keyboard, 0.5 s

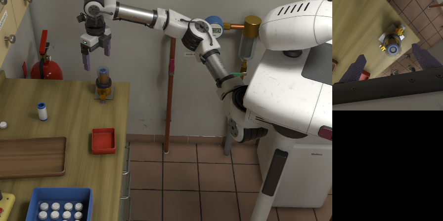R -205 981 1319, -1 100 1, 55 0 83, 100. Base. Camera 1142, 3 68 73, 100 -4 0

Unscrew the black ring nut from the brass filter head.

> d12 f40 w3 e9 x28
